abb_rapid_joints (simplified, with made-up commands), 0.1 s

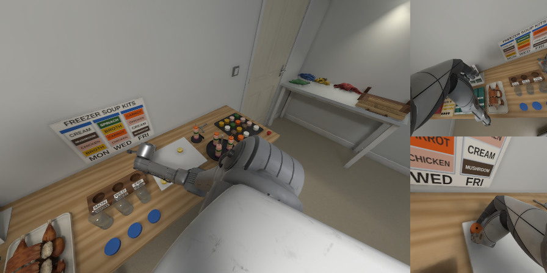R joints 25 13 -8 66 -15 -62 82, 729 -373 29, 25 15 -96, 52 -85 0, 15, tips 15 28 134, 16 71 135, 7 48 72, -11 44 64. L joints 112 67 -61 114 -87 97 -107, 473 119 636, 0 0 -100, -100 0 0, 104, tips 9 10 133, 25 -112 135, 6 -113 135, -11 -113 131. Torso joints 921. Base. Head -59 43. Camera 99 -71 765, 37 -63 -68, -86 -51 0
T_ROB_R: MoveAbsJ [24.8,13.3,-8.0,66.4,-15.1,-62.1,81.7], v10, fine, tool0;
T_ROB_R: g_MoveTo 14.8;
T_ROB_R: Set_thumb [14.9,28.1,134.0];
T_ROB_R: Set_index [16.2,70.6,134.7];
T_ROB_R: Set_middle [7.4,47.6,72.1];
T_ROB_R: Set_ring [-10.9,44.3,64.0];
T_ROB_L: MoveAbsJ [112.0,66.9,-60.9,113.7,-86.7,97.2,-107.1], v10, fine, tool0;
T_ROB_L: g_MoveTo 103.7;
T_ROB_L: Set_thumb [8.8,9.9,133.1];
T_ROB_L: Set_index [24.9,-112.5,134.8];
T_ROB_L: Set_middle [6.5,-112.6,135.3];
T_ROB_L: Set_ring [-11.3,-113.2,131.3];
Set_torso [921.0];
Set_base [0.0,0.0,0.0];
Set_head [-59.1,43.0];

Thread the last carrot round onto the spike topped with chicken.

T_ROB_R: g_MoveTo 0.2;
T_ROB_R: Set_thumb [15.6,38.5,131.8];
T_ROB_R: Set_index [17.6,60.9,132.3];
T_ROB_R: Set_middle [7.4,47.6,69.0];
T_ROB_R: Set_ring [-10.9,45.2,61.0];
Set_base [-0.1,0.1,0.0];
